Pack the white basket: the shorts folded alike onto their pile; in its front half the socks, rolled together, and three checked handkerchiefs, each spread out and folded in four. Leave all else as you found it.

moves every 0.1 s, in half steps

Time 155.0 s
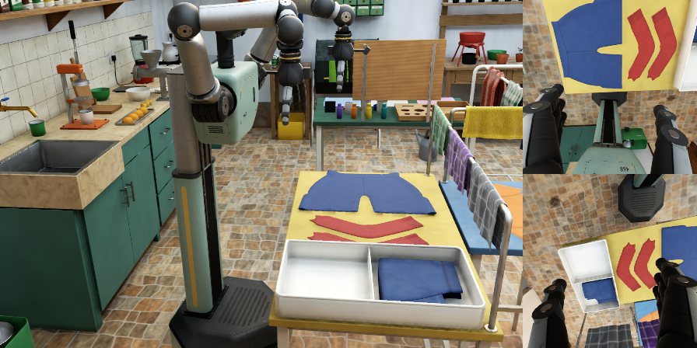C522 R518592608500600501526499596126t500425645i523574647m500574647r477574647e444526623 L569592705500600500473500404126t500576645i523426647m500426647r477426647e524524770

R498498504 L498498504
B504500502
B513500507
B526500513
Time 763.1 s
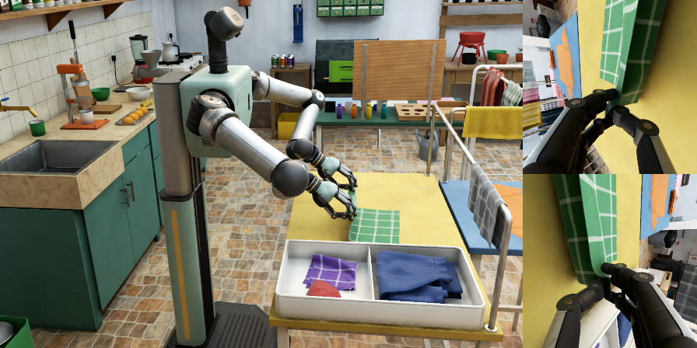C522 R567687631577563487562422490000t500492645i523497645m500508649r477496645e515624563 L578687689577562486439578511000t500504645i523502645m500489650r477503645e549624771

R462530507501500504500e515486509 L461530506501500504500
R464530506501500504500e513492510 L461528506502500506500e515482477
R465528508501500504500e510494510 L461528506e509488485
R465524508501500504500e506498508 L464526506501500504500e509492485
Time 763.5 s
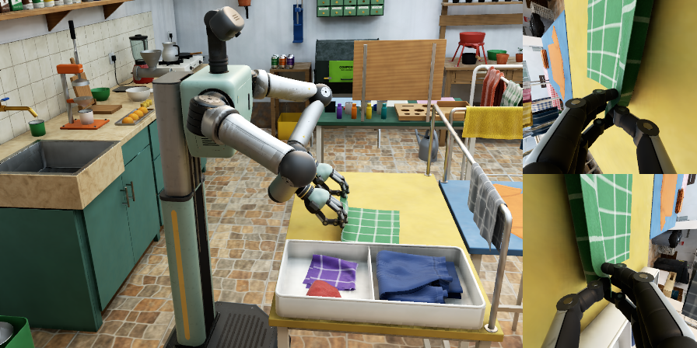C522 R560695632575565487564424489000t500492645i523497645m500508649r477496645e520619567 L570695690575565487436576512000t500504645i523502645m500489650r477503645e555616763

R465524508501500504500e504502505 L464526506499500506500e504498486
R468522505501500504500e498504501 L467522506499498506500e502506499
R468522505501500504500e497508500 L468520505501500504500e497506505
R468520505501500504500e496510498 L468518505501500504500e496506511
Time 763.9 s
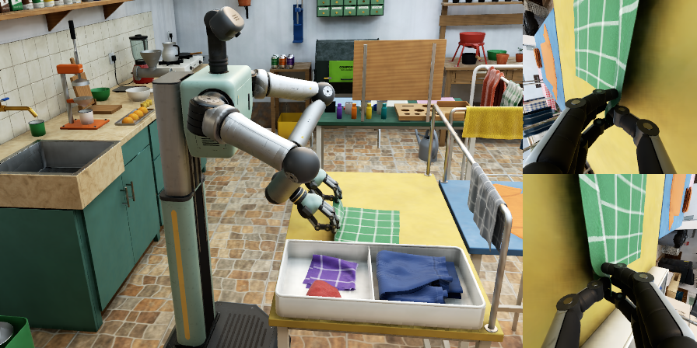C522 R553700633573567487566426489000t500492645i523497645m500508649r477496645e522618569 L563700691573567487434574512000t500504645i523502645m500489650r477503645e557614759

R471516505501500504500e495510497 L471516505501500504500e494508512
R474514503501500504500e495510497 L473514504501500504500e496512514
R475514504e496508498 L474514506e493510513
R477512506500500503500e496510498 L477512506501500504500e495512509
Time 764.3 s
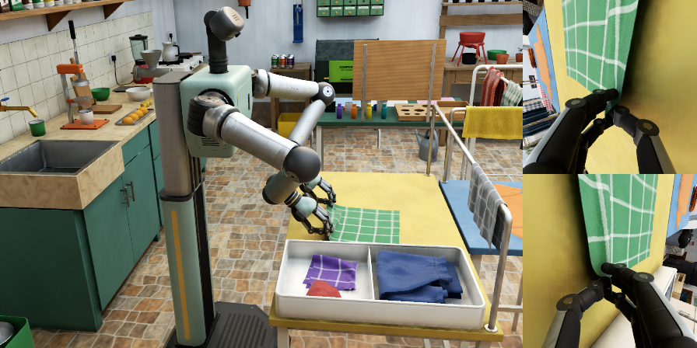C522 R548704634571569488568428488000t500492645i523497645m500508649r477496645e523618570 L558704692571569488432572512000t500504645i523502645m500489650r477503645e557615759

R478510505501500504500 L480510503e493514508
L484506503e495510509
Le495506509
R497498500
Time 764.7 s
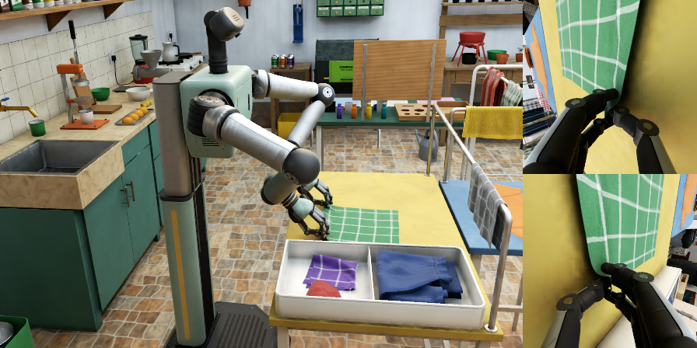C522 R545706635570571488570429488000t500492645i523497645m500508649r477496645e522620570 L555706693570570488431571512000t500504645i523502645m500489650r477503645e556615759

L498500501
hold
hold
R507490499500500503500 L506490495501500504500
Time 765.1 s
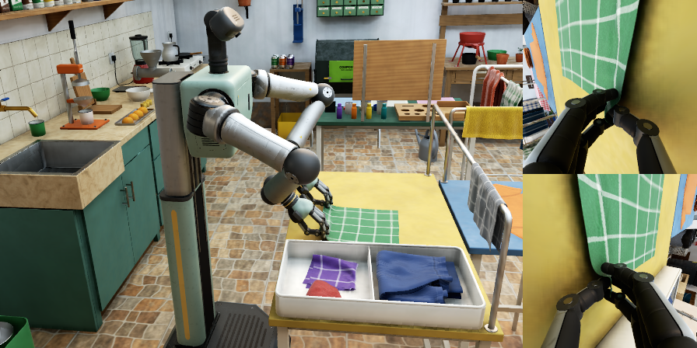C522 R545706635570571488570429488000t500492645i523497645m500508649r477496645e522620570 L555706693570571488430571512000t500504645i523502645m500489650r477503645e556616759

R516480497501500504500e417556431 L517482492501500507500e433568608
R518478493502500506500e401568434 L523478497499500506500e416580606
R519478492502500506500e404576457 L523478494501502504500
R521480494501500504500e412574476 L525480496501502504500
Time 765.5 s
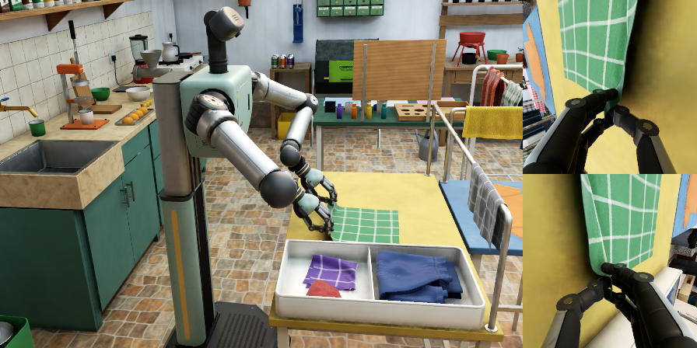C522 R549701634566574489573433487000t500492645i523497645m500508649r477496645e504634558 L560702691566574488427567513000t500504645i523502645m500489650r477503645e539633780

R523482494500498503500e421570491 L526482494501500504500
R523480494501498504500e429572508 L526480494501500504500
R523480494501500504500e433572523 L528478493501500504500
R526478494501500504500 L531478493501500504500
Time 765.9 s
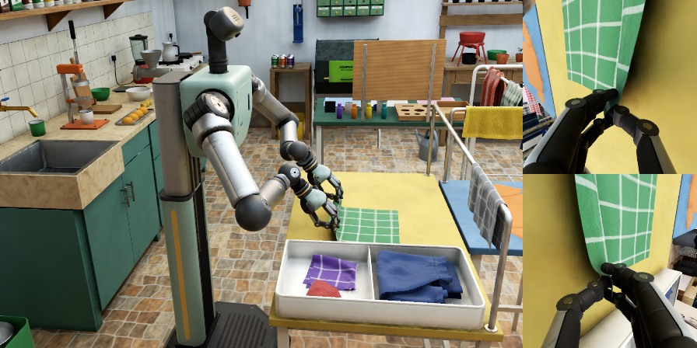C522 R554698633562577489576437487000t500492645i523497645m500508649r477496645e487650559 L565698690562578489424563513000t500504645i523502645m500489650r477503645e519653783

R528478493499500506500 L531480493499500506500
R528478493501500507500 L531480493501500507500
R528478493502500509500 L531478493503500507500
R526478494502500509500 L531476493503500507500
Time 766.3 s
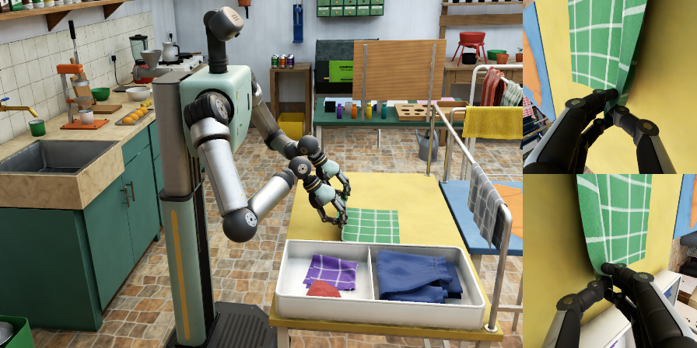C522 R561693631557581490580442486000t500492645i523497645m500508649r477496645e478663569 L572694688557581490420558514000t500504645i523502645m500489650r477503645e507667773

R528476493502500509500 L531474493502500509500
R528476493500500510500 L531476493500500510500
R526478494500500510500 L529478492500500510500
R528480493502502509500 L529482492503500510500
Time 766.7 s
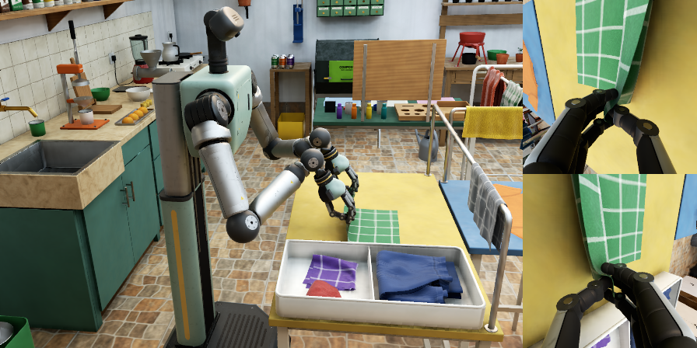C522 R567689630551586491584448486000t500492645i523497645m500508649r477496645e480668579 L579689687550586490415551515000t500504645i523502645m500488650r477503645e506673760

R526484494502502509500 L529484492503500510500
R526488494502500512500 L529490492503500510500
R526494494502500512500 L528496493503500510500
R528500493502500512500 L531500493502498512500
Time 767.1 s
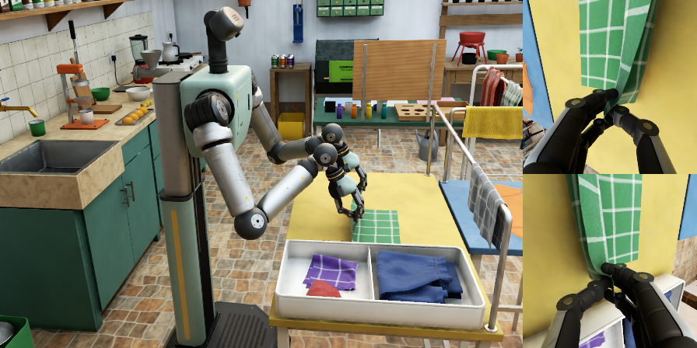C522 R573687628543590492588456484000t500492645i523497645m500508649r477496645e486670586 L586687685543590493411544516000t500504645i523502645m500488650r477503645e510674750

R528506493503500513500 L532504492503498513500
R528510493501500514500 L531510493503500513500
R529514495501500514500 L531514493503500513500
R528516493503500513500 L529516492503500513500
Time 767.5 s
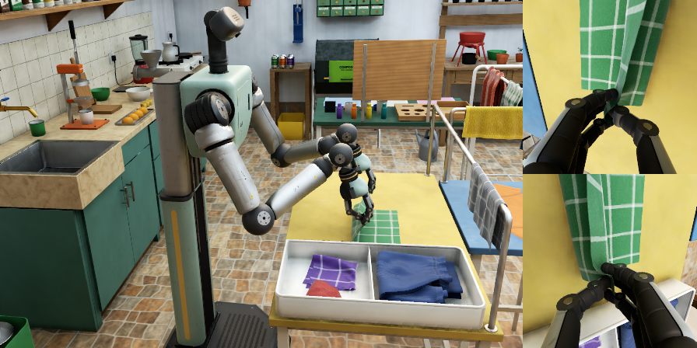C522 R580689627533594494593466484000t500492645i523497645m500508649r477496645e491671595 L593690684533594495407534516000t500504645i523502645m500488650r477503645e514673739

R528516493503500513500 L531516493503500513500
R526518494501500514500 L529518495501500514500
R523518494503500513500 L528518493501500514500
R523516494502500512500 L526518494503500513500
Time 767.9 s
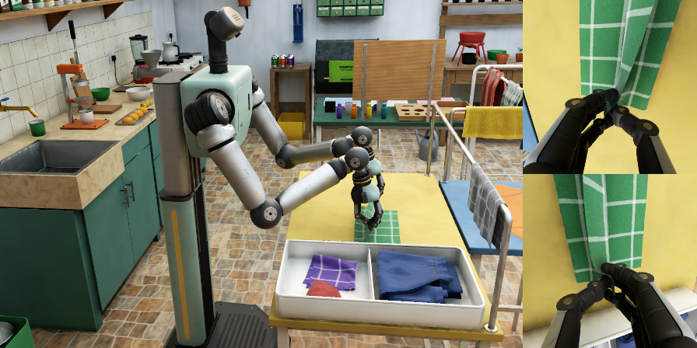C522 R586694625523597496596477483000t500492645i523497645m500508649r477496645e497670603 L600694682522597496404523517000t500504645i523502645m500488650r477503645e519671730

R523516497502500512500 L525516496503500510500
R523516497503500510500 L526516497502500509500
R525516496502500509500 L527518496502500509500
R525518496500500510500 L526518494502500512500
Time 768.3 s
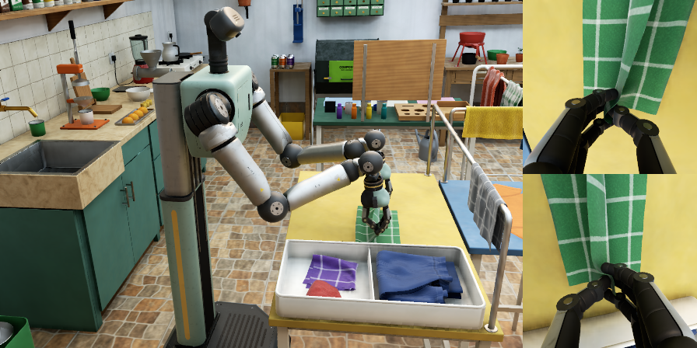C522 R591698624514599498598486483000t500492645i523497645m500508649r477496645e503667609 L606699681514599498402514517000t500504645i523502645m500488650r477503645e523667723

R522518495500500510500 L525518496502500512500
R519518495502502509500 L522516498502500509500
R516514497503500510500 L519514498502500509500
R512512498502500509500 L513512497502500509500
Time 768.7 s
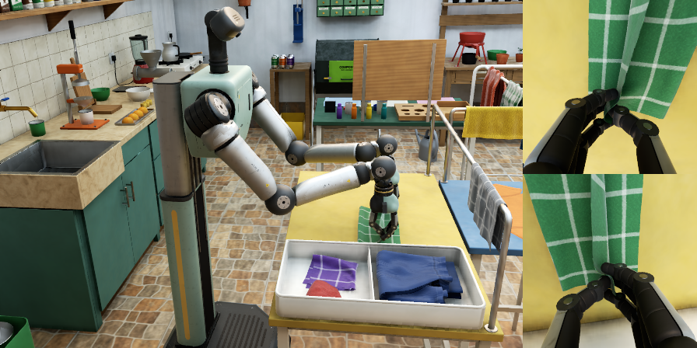C522 R596703623506600499598494483000t500492645i523497645m500508649r477496645e508663614 L611703680505600499402505517000t500504645i523502645m500488650r477503645e528662717

R509510498501500507500 L509512498502500506500
R506510498 L507510499501500504500
R504508499500500503500 L503508500500500503500
R500506500501500504500 L500504500500500503500
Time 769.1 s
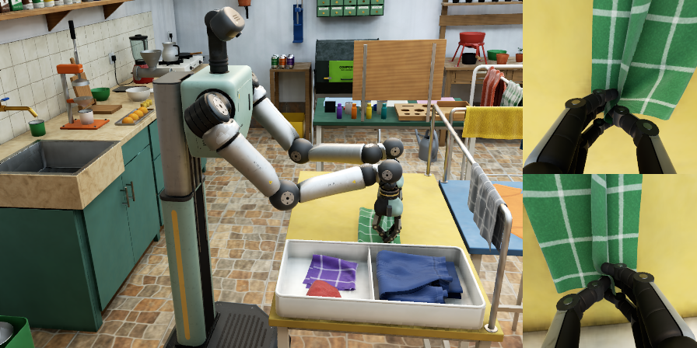C522 R598705623501600499599499483000t500492645i523497645m500508649r477496645e511661616 L613706680501600500402501517000t500504645i523502645m500488650r477503645e531659714

R498502501 L500502500
hold
hold
hold
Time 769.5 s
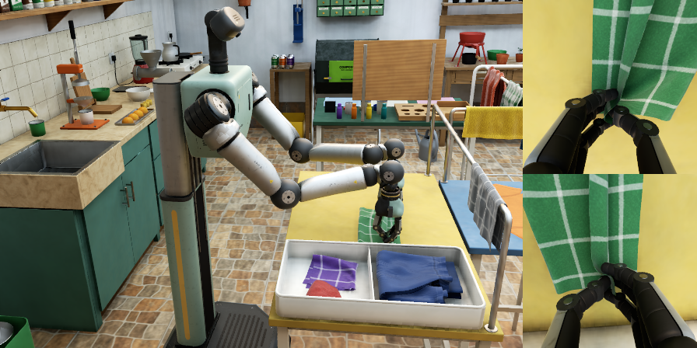C522 R598706623500600500599500483000t500492645i523497645m500508649r477496645e512661617 L613706680500600500402500517000t500504645i523502645m500488650r477503645e531659713

R499496498498500494500t500506497i500502501m500490496r500503501 L498496501501500494500t500493496i500498500m500511495r500498500
R502496499498500488500t500495500i500514503m500502498r500515503 L500496500498500488500t500506499i500486502m500500497r500486502
R500496500499500486500t500481500i500522502m500515498r500524502 L500496500497500487500t500522500i500478502m500486497r500475502
R500494500496500485500t500475501i500525501m500517498r500526501 L500494500497500487500t500528500i500474501m500481497r500471501
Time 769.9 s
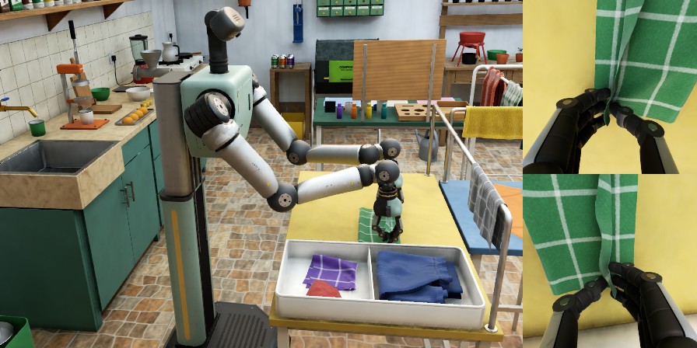C522 R599705623507600499598493483004t500488645i523507647m500510648r477507647e509663616 L614706680506600499402507517004t500508644i523492646m500487648r477493646e529661715

R502494499496500485500t500478500i500519500m500519499 L501494502499500486500t500525501i500480501m500482499r500480501
R502494499497500487500t500487500i500516500m500514499r500516500 L503494500499500486500i500485500r500485500
R500496500498500488500 L502496499498500488500
R503496500500500490500m500504500 L502496499497500490500i500495500
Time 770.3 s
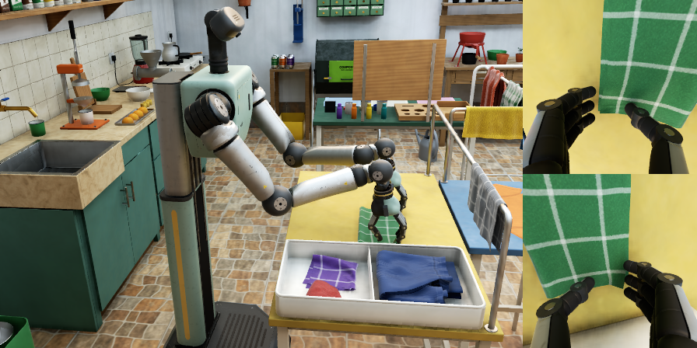C522 R600705623518598497597482483045t500468645i523529647m500530646r477529647e505666616 L615705679517598497403517517045t500532645i523470646m500469647r477470647e526664717

R503496500499500493500 L503498500498500491500r500498500
R503496500498500494500 L503496500499500493500
R504498499498500494500 L503496500499500496500
R504496499499500496500 L504496499499500496500
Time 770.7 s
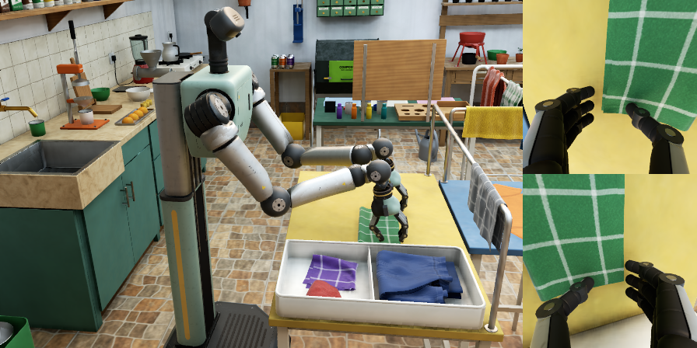C522 R601704623522598496596478483046t500467645i523531647m500531647r477531647e504667616 L616705680521598496404522517047t500533645i523469647m500469647r477469647e524666717

R504496499501500494500 L504496499499500493500
R504496499499500493500 L504496499499500493500
R504496499498500494500 L504496499498500494500
R506494498498500494500 L506494498498500494500
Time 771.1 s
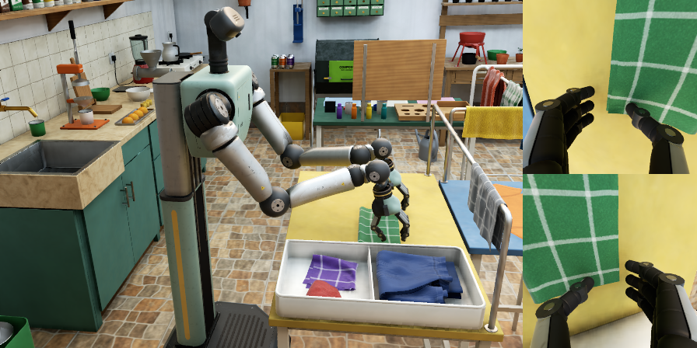C522 R603704622526596495595473484046t500467645i523531647m500531647r477531647e503667617 L618704679526596495405527516047t500533645i523469647m500469647r477469647e523666717

R506496498499500493500 L506496498499500496500
R504496499499500493500 L507496499499500493500
R506496501498500494500 L507496499499500493500
R507496499498500494500 L506496501501500494500
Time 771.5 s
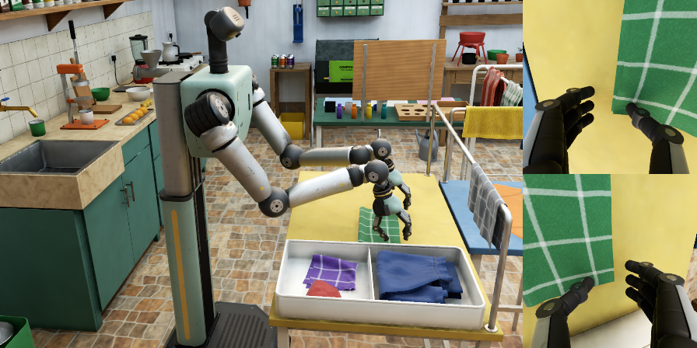C522 R605703622531595494594468484046t500467645i523531647m500531647r477531647e503668618 L620704679531595495406531516047t500533645i523469647m500469647r477469647e522667717

R506496498498500494500 L504496499498500494500
R502496499499500496500 L503496500498500494500
R500496500500500497500
hold
